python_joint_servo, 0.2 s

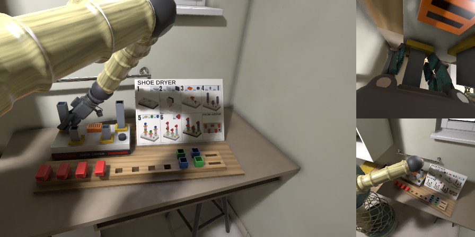R joints 103 15 42 91 -3 -38 70, 682 118 106, -34 64 -69, -88 -47 0, 53. Torso joints 712. Camera 72 -561 633, 83 24 -51, 32 -95 6
arm.servo_j([1.805, 0.258, 0.728, 1.591, -0.052, -0.669, 1.230])
arm.gripper.move(0.053)
torso.move(0.712)

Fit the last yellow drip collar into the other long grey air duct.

arm.servo_j([1.804, 0.257, 0.727, 1.589, -0.052, -0.668, 1.230])
arm.gripper.move(0.068)
